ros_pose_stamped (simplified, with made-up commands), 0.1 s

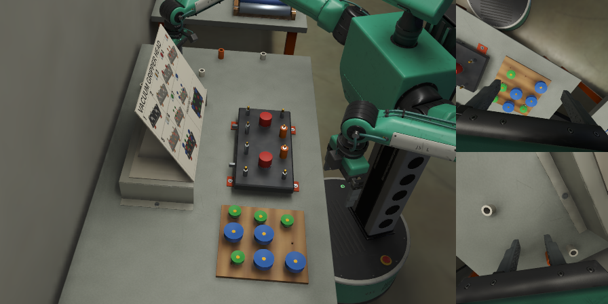R 664 -438 88, -1 0 -100, 69 73 -1, 44. L 425 380 264, 0 0 -100, 0 100 0, 110. Base. Camera 945 1016 1151, -23 -65 -72, -96 28 5
right_pose: {position: {x: 0.6641, y: -0.4383, z: 0.0876}, orientation: {x: -0.369, y: -0.930, z: 0.001, w: 0.006}}
right_gripper: {position: 0.0439}
left_pose: {position: {x: 0.4248, y: 0.3804, z: 0.2641}, orientation: {x: 0.000, y: -1.000, z: 0.000, w: 0.001}}
left_gripper: {position: 0.1100}
base: {forward: 0.0000, left: 0.0000, turn_left: 0.000}

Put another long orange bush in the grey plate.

right_pose: {position: {x: 0.7179, y: -0.4612, z: 0.0835}, orientation: {x: -0.344, y: -0.939, z: 0.002, w: 0.002}}
left_pose: {position: {x: 0.4249, y: 0.3804, z: 0.2640}, orientation: {x: 0.000, y: -1.000, z: 0.000, w: 0.000}}
